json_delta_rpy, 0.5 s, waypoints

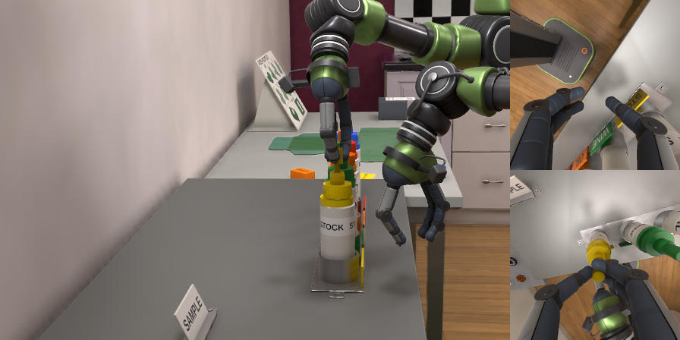R 447 122 217, -7 7 -100, -17 -98 -5, 1, tips 0 -10 144, 12 4 144, -12 13 146. L 323 118 82, -7 -2 -100, 89 45 -7, 30, tips 0 24 145, 12 -23 146, -12 -23 147. Base. Camera 394 1327 483, 15 -96 -23, -99 -14 -3

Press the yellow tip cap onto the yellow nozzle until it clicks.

{"right": {"position": {"x": 0.7, "y": -0.7, "z": -11.4}, "grip": 0.02, "thumb": {"thumb_x": 0.0, "thumb_y": -1.8, "thumb_z": 0.0}, "index": {"index_x": 0.0, "index_y": 1.3, "index_z": -0.3}, "middle": {"middle_x": 0.0, "middle_y": 1.6, "middle_z": 0.0}}, "left": {"position": {"x": 0.0, "y": 0.0, "z": -0.1}, "thumb": {"thumb_x": 0.0, "thumb_y": -0.5, "thumb_z": -0.4}, "index": {"index_x": 0.0, "index_y": -0.6, "index_z": 0.0}, "middle": {"middle_x": 0.0, "middle_y": 0.1, "middle_z": 0.0}}, "base": {"forward": -0.1, "left": 0.2, "turn_left": 0.0}}
